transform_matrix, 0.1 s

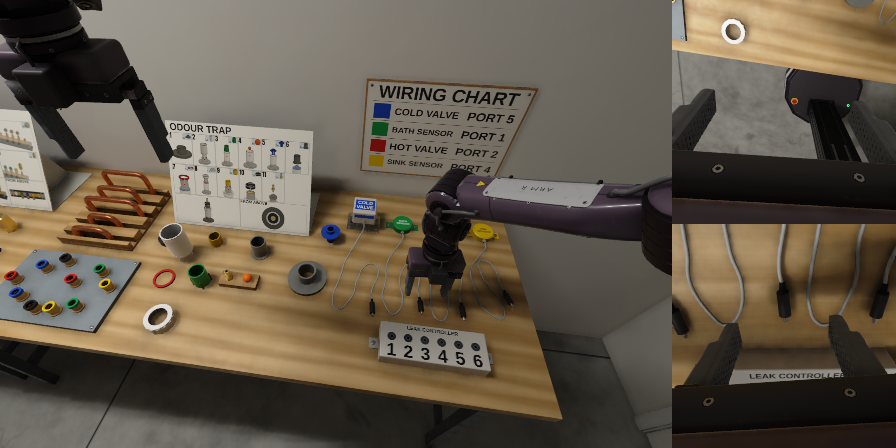R 515 -179 73, -12 0 -99, 2 -100 0, 72. L 450 305 486, 0 0 -100, 0 -100 0, 110. Base. Camera 136 6 715, 66 4 -75, 7 -100 0
right matrix: 0.992 0.017 -0.123 0.515 0.017 -1.000 -0.002 -0.179 -0.123 0.000 -0.992 0.073; gripper: 0.072
left matrix: 1.000 0.000 -0.001 0.450 0.000 -1.000 0.000 0.305 -0.001 0.000 -1.000 0.486; gripper: 0.110
base: 0.000 0.000 0.000

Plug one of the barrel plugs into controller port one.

right matrix: 0.991 0.017 -0.132 0.515 0.017 -1.000 -0.003 -0.180 -0.132 0.001 -0.991 0.056; gripper: 0.032
left matrix: 1.000 0.000 -0.002 0.450 0.000 -1.000 0.000 0.305 -0.002 0.000 -1.000 0.486
